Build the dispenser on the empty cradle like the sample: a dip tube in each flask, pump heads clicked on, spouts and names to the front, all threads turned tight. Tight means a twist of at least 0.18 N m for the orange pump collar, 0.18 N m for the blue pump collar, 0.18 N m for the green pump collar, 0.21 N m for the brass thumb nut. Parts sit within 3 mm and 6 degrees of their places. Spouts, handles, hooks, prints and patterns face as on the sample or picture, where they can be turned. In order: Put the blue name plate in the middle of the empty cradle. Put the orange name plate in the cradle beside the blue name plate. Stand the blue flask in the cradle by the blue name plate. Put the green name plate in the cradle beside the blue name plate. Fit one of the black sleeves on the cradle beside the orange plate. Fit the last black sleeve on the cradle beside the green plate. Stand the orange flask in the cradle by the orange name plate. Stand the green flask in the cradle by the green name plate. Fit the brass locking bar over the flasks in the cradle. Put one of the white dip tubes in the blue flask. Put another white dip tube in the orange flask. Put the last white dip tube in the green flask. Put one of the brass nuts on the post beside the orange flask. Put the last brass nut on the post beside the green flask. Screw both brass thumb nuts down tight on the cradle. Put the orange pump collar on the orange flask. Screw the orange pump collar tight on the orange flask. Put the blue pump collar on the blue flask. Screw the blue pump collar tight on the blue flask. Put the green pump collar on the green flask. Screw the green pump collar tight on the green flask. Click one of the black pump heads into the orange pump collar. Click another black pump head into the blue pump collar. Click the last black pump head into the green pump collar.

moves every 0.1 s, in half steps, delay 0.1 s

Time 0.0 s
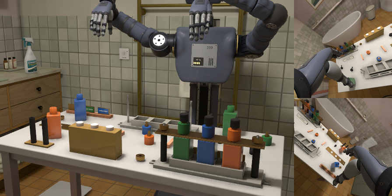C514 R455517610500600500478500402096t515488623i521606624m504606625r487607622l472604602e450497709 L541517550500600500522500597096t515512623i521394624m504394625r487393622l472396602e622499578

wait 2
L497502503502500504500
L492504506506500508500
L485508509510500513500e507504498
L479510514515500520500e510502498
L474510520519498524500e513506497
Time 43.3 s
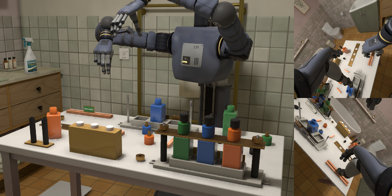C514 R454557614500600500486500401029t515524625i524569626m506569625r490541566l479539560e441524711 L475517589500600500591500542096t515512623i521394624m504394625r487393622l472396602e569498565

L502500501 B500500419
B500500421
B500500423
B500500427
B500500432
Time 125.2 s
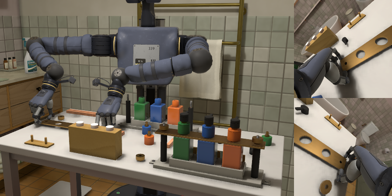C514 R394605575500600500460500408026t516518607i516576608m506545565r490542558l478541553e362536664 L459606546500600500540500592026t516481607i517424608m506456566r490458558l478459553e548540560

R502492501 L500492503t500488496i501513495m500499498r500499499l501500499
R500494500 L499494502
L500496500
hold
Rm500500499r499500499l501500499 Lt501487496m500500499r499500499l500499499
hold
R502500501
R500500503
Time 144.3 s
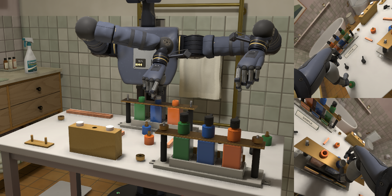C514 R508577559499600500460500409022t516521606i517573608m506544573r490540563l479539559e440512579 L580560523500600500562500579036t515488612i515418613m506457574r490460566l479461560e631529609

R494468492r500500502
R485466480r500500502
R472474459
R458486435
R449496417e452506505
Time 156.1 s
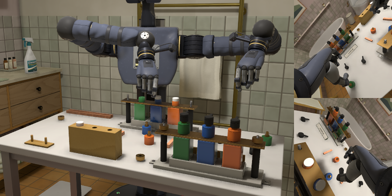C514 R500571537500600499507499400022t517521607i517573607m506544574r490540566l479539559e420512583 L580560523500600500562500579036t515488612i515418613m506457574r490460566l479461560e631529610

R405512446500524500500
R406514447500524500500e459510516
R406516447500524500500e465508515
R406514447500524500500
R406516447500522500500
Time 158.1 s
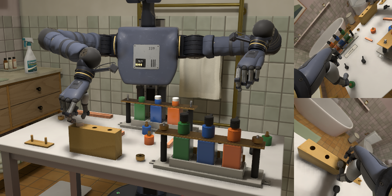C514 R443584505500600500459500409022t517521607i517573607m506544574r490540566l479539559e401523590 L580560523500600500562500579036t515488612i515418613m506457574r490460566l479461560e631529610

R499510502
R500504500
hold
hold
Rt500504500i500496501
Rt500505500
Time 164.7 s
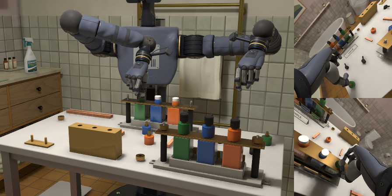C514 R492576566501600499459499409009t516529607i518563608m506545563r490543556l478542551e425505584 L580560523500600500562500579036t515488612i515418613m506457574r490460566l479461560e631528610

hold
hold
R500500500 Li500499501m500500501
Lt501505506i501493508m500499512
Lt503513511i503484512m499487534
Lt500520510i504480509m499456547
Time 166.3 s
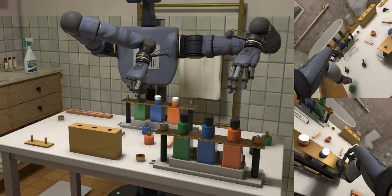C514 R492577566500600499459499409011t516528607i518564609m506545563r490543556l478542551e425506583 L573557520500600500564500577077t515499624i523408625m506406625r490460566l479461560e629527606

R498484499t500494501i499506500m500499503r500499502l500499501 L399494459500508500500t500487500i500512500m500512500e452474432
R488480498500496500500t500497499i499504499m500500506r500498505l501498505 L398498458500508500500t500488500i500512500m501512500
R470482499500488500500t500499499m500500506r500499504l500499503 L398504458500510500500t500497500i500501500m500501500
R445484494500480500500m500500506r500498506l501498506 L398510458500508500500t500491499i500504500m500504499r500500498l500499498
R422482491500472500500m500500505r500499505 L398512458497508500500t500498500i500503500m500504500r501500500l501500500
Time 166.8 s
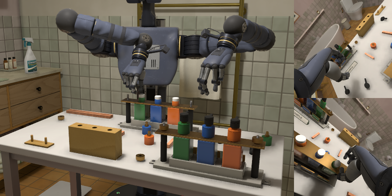C514 R488573566500600499465499406018t516523606i517570608m506544569r490542560l478540554e420504586 L546557508500600501570499572048t515484624i523422625m506421625r490460566l479461560e615522586

R408478489502466501500m500499505e375502568 L399518459497508500500t500497500m500504500e429496442
R405476490502462501500l500500502e371508586 L401522460500508500500t500499500i500501500m500500501r500500501l500500501e423498445
R407474491500462500500r500500502e378520596 L402530462500508500500t501489498i500505499m500504499r499500499l500500499e418506449
R405474490500462500500e387528604 L405538461499508502500t500497500i500502500m500502500r499500500l500499500e416514455
R404476489502462501500 L409546462499508502500t500502500i501500500m500501500l500500501e416518460
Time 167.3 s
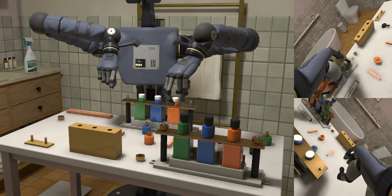C514 R463567563501600499497499400017t516524606i517570608m506543574r490541565l478539559e388507605 L518563497500600501575499566034t516476623i523428625m506426625r490460565l479461559e594522570

R405476490502464501500 L415556465497508500500r500500501l500500501
R408476489499464502500 L423568468497506500500i500498500
R412476490499464502500 L432576470499506502500
R427482492500472500500 L448586475500504500500
R451488494500480500500 L463594482500502500500
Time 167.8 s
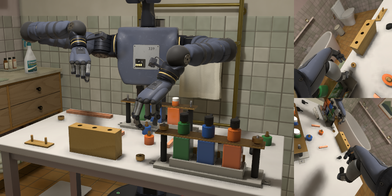C514 R438560560500600499530499405017t516524606i517570608m506543574r490541566l478539559e368517632 L497581488500600501579500561040t515480624i524426625m506425625r490460566l478461560e571530561

R475494495500488503500 L478586489497502500500
L491562495e483528499
R500498500 L500534497
R500500503500500500500 L500514500
L499504502500500500500
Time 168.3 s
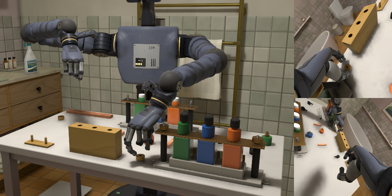C514 R433559559500600500537500407017t516524606i517570608m506543574r490541566l478539559e366519637 L493598486500600500580500560040t515480624i523426625m506425625r490460566l478461560e562540560

hold
hold
hold
hold
L503498500
hold
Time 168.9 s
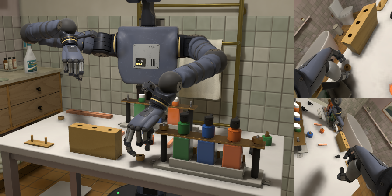C514 R433559559500600500537500407017t516524606i517570608m506543574r490541566l478539559e366519637 L492598486500600500580500560040t515480624i523426625m506425625r490460566l478461560e562541560

hold
hold
L501514498
L501526498
L501528498
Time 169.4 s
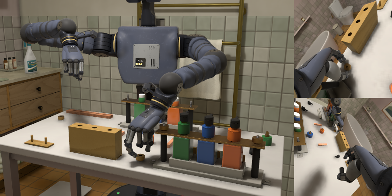C514 R433559559500600500537500407017t516524606i517570608m506543574r490541566l478539559e366519637 L493600486500600500580500560040t515480624i523426625m506425625r490460566l478461560e562541561

L500520500
L500510500
L500502500
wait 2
Lt500492500i500508500m500508500
Lt500489500i500512500m500512500
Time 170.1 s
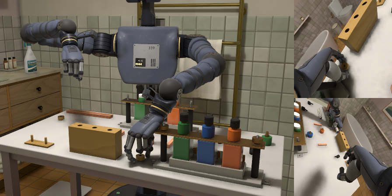C514 R433559559500600500537500407017t516524606i517570608m506543574r490541566l478539559e366519637 L493603486500600500580500560040t515480624i523426625m506425625r490460566l478461560e561544561

Lt500495500i500506500m500506500
Lt500496499m500502499r500500499l500500499
Lt501492498i499502499m500501499r500500497l501500497
Lt501488497i499505498m500504498
L500492500r500500497
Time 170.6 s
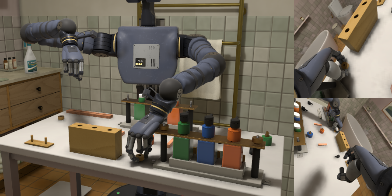C514 R433559559500600500537500407017t516524606i517570608m506543574r490541566l478539559e366519637 L493603486500600500580500560024t515472623i523433625m506434625r490460565l478461559e561544561

L500476500i500507499m500504499r500500497l501500497
L503450503502498501500t500495499i500505499m500502499
L508424509500492500500m500502500r500500497
Re500502500 L516408521500480500500t500494499r500499497l500500498e549432504
L530410540500466500500t501492498m500503499l500500498e568416512
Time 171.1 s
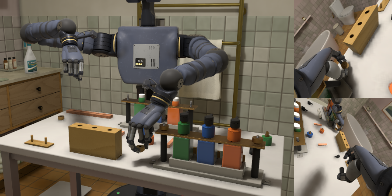C514 R433560559500600500537500407017t516524606i517570608m506543574r490541566l478539559e366519637 L494594486500600500579500562022t515471624i524434625m506435624r490460561l479461555e564539560

R502498501e502496501 L541420554500452500500t501490498i499505499r500499497l500499498e578416522
L549432563502442501500m500504499l500499498e573422528
L554444570502436501500t501489498i499507499m500504499r500499498
L557458575503430500500t501489497i499508498m500505498l500499499
L559464576503428500500m500506498r500499499
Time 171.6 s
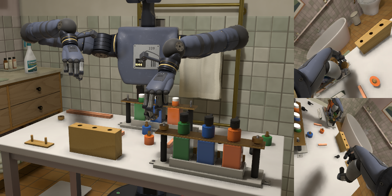C514 R433559559500600500537500407017t516524606i517570608m506543574r490541566l478539559e366519637 L505573501499600499543501590021t515470624i524433625m506435625r490459557l479460552e584517567

L561470578501426498500e528458526
L561478578501426498500e518460522
L561482578501426498500t502488497r499499499l500499499e510466519
L561486578504426498500e507474513
L561490578504426498500e507482511
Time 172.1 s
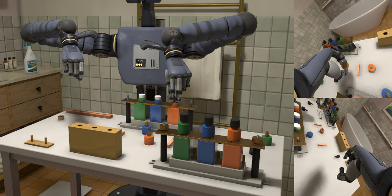C514 R433559559500600500537500407017t516524606i517570608m506543574r490541566l478539559e366519637 L521566522499600499476501597021t515471624i524434625m507436624r490458556l478459551e592506574

L559492576501428498500e505484509
L557496575503430497500e503476513
L549498563504440498500e497466516
L533500545504458498500e497472513
L520500526503476500500e495480509
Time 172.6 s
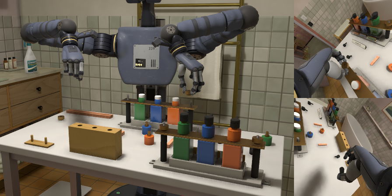C514 R433559559500600500537500407017t516524606i517570608m506543574r490541566l478539559e366519637 L537564542499600499423500564021t516471624i524434625m507436624r489457556l478458550e594500578

L507500511503490500500t500490497i499506498m500503499
Lt500492498i499505499m500502500
hold
hold
Lm499503499
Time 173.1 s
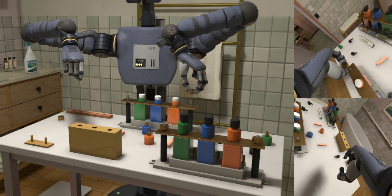C514 R433559559500600500537500407017t516524606i517570608m506543574r490541566l478539559e366519637 L540564545500600500416500555021t515471624i524434625m507435625r489457556l478458550e594497579

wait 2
L499500502
hold
L500500500
hold
L500502500
L500512503
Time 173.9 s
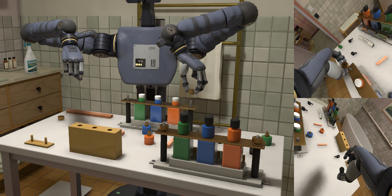C514 R433559559500600500537500407017t516524606i517570608m506543574r490541566l478539559e366519637 L539564545500600500416499555021t515471624i524434626m506436625r489457556l478458550e594497579

L499522504
L498528506
L498530506
L499526504
L502518501
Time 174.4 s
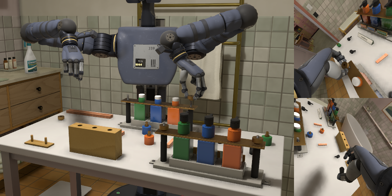C514 R433559559500600500537500407017t516524606i517570608m506543574r490541566l478539559e366519637 L539571546500600501416499555021t515471624i524434626m506436625r489457556l478458550e593500577

hold
hold
hold
L499506502
L499512502498500499500
L500516500
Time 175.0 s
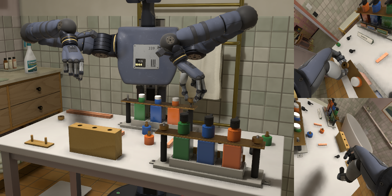C514 R433559559500600500537500407017t516524606i517570608m506543574r490541566l478539559e366519637 L539573546500600500416499555021t515471624i524434626m506436625r489457556l478458550e593501576

L500514500500500497500
hold
hold
Rt501500500 Lt501490497i499507498m500504498
Rt501498504i499504506m500500504
Rt501489514i500515515m499504522
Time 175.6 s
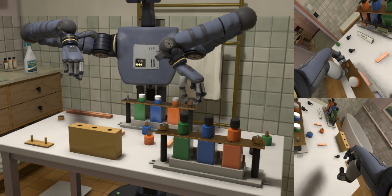C514 R433559559500600500537500407017t516524606i517570608m506543574r490541566l478539559e366519637 L539575546501600500416501555021t515471624i524434625m506436625r489457556l478458550e592502575

Rt501476517i501528516m498527543 Li499506499
Rt499470513i506529510m499552545 L500502500
Rt500475504i506520502m500557528
Rt498486499i506508499m502537508
Ri503503499m502519500
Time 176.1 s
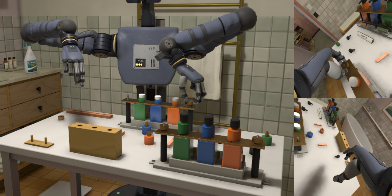C514 R433559559500600500537500407087t517494625i521603625m505588625r490541566l478539559e366519637 L539576546501600500416501555021t515471624i524434626m506436624r489457556l478458550e592502575

Rm501507500
Rt499499500i500501500
Lt500489497i499507498
R500500500t500506501i500495501m500497500 Lt500488497
R496506505500494500500t500516501i500484501m500489500 Lm501504499
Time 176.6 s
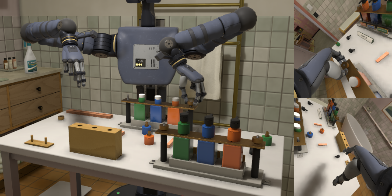C514 R433559559500600500537500407096t515488623i524606624m506606625r490541566l478539559e366519637 L539576546501600500416501555021t515471624i524434626m506436624r489457556l478458550e592502575

R490514512500488500500t500513501i500484501m500488500 Lt501488497
R480532525500474500500t500512500i500487500m500488500
R467548537500460500500t500513500i500487500m500488500
R458558546500450500500t500514500i500487500m500488500
R454564550500446500500t500513500i500488500m500488500
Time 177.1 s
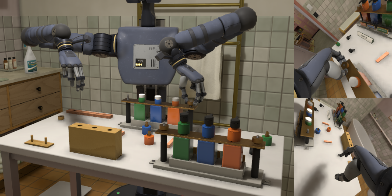C514 R429566565500600500554500416067t515506624i524586625m506591625r490541566l478539559e364524645 L539576546501600500416501555020t515471624i524434625m507436625r489457556l478458550e592502575

R454568553500444500500t500504500i500495500m500488500
R454568553500442500500t500502500i500497500m500495500
R453566552502440501500t500502500m500495500
R454566553502442501500t500499500m500499500
R457564550500446500500t500505499i500497499m500496499r500500499
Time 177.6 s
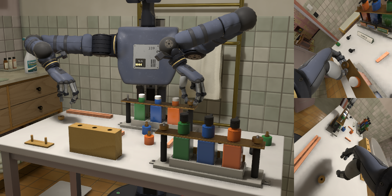C514 R416584579500600500589500455044t515517624i524575625m506577625r490541566l478539559e362533659 L539576546501600500416501555020t515470624i524434625m507436625r489457556l478458550e592502575

R461558545500450500500t500501500i500499500m500499500r500499500
R471542533500462500500t500508499i500497500m500497499r500500499
R481526520500474500500t500501500i500501500m500500501r500500501
R491514511t500499500i500501500
R497504503500496503500
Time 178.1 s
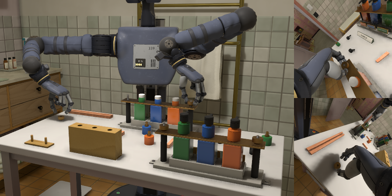C514 R407597590501600500600499492035t515522624i524572625m506573625r490540565l478539559e362535662 L539576546501600500416501555020t515470624i524434625m507436625r489457556l478458550e592502575

Lt502488497m499505498
hold
R501500498
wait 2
R500500497
hold
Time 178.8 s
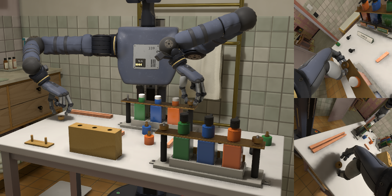C514 R407598590500600500600500494040t515519624i524574625m506574626r490540566l478539559e362535662 L539576546501600500416501555020t515470624i524434625m506436624r489457556l478458550e591502575

hold
hold
R501514498
R504526498
R504528498
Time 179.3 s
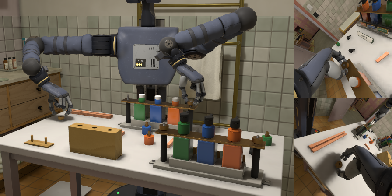C514 R407600590500600500600500494040t515519624i524574625m506574626r490540566l478539559e362535661 L539576546501600500416501555020t515470624i524434625m506436624r489457556l478458550e591502575

R501520498
R500510500
R500504500
hold
hold
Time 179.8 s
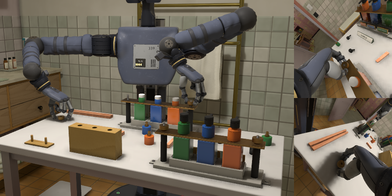C514 R407604589500600500600500494040t515519624i524574625m506574626r490540566l478539559e362535660 L539576546501600500416501555020t515470624i524434625m506436624r489457556l478458550e592502575

Rt500504500i500497500m500495499
Rt500511500i500489500m500488499
Rt500511500
Rt500509500i500496500m500495500
Rt500498500
Rt500502499i500498499m500499499r500500499
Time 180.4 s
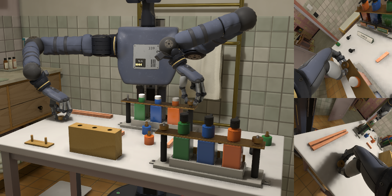C514 R407604589500600500600500494022t515528624i524566625m506564625r490540566l478539559e362535660 L539576546501600500416501555020t515470624i524434625m506436624r489457556l478458550e592502575

Rt501507498i499494499m500496499r500500497l501500498
Ri499495499
R500498500r500500497l501501497
R503490500t501508498i500495499m500497499r500500497
R507480498500496500500r500500497l501501498
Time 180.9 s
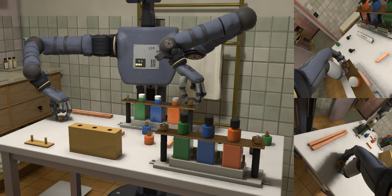C514 R407603589500600500600500494020t515528624i523565625m506563625r490540563l479539557e362535660 L539576546501600500416501555020t515470624i524434625m506436624r489457556l478458550e592502575

R525474495500480500500m500496499r500500497l500500498
R549470488500462500500i499495499r500500497l500500498e501486442 Le500500500
R573462480500446500500e509476407
R589452477500434500500t501509498i499494498r500501497l500501498
R597450476501428498500t501510498m500496498l500501498
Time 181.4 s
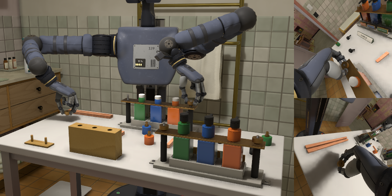C514 R417596587500600499598500520020t515529624i524565625m506562625r490540559l479540554e363532648 L539576546501600500416501555020t515470624i524434625m506436624r489457556l478458550e591502575

R598450474501426498500t501511497i499493498m500495498l500501498
R597452476500426500500r500501498e562466367
R599450477500426500500t501512497l500501499e575466373
R599450477500426500500r499501499e591466378
R597450476500426500500e600470390
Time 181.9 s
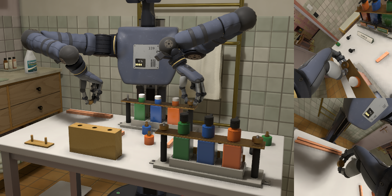C514 R443582580500600500562500579019t515529624i524565625m507562625r490542556l478542551e376524613 L539576546501600500416501555020t515470624i524434625m506436624r489457556l478458550e591502575

R598450474500426500500e612470400
R599452477500428500500e619472414
R595454479500430500500e622474429
R586456480500436500500e615478447
R564468485499454502500e589482467
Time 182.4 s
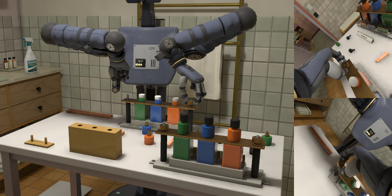C514 R470569574500600500497500600019t515529624i524565625m507562625r490542556l478542551e407516587 L539576546501600500416501555020t515470624i524434625m506436624r489457556l478458550e591502575

R539480490499472502500
R517490495500486500500
hold
hold
hold
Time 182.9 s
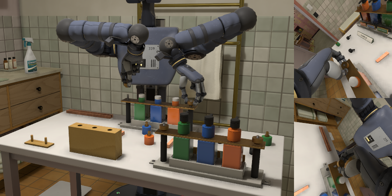C514 R480564572500600500472500596019t515529624i524565625m507562625r490542556l478542551e421514582 L539576546501600500416501555020t515470624i524434625m506436624r489457556l478458550e591502575

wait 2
R497500500
hold
R500500500
Rt503512497i498493498m499494498r500501500
hold
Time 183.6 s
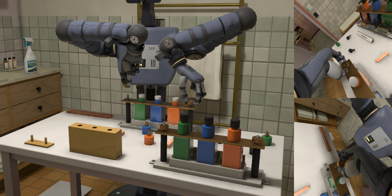C514 R479564572500600500472500596019t515529624i524565625m507562625r490542556l478542551e421514582 L539576546501600500416501555020t515470624i524434625m506436624r489457556l478458550e591502575

R500508500
R503520500
R503528500
R504530501
R503526500t500512497m500496498 Lt502488497i499508498m501504499
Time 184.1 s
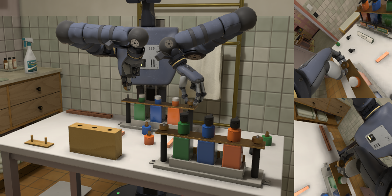C514 R480568572500600500472500596019t516529624i523565625m506561625r490543556l478542551e421516582 L539576546501600500416501555020t515470624i524434625m506437624r489457556l478458550e591502575

R500520500
R500512500498500499500
R500506500
hold
hold
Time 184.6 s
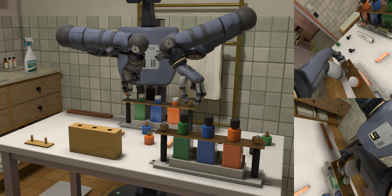C514 R480572572500600500472500596019t515529624i523565625m506561625r490543556l478542551e421519581 L539576546501600500416501555020t515470624i524434625m507436625r489457556l478458550e591502575

hold
R500504500
R500512500e503496500
R500516500e500500500
R500512500
R500508500
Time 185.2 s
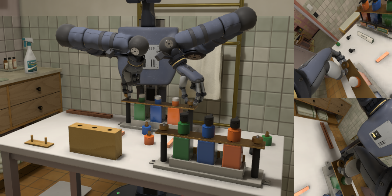C514 R480575572500600500472500596019t515529624i523565625m506561625r490543556l478542551e421519581 L539576546501600500416501555020t515471624i524434625m507436625r489457556l478458550e591502575

hold
hold
R500500500500520500500t501515496i499491498m500494498 L500502500500522500500t503485496i498509498m499505498l500500501
R498500499500546500500t502524492i499487496m500490496 L500502500500550500500t504476492i498513496m499510496r500500501e535500521
R498500499500568500500t503527490i499486496m500489495 L503502500500576500500t504473490i498515495m499511495
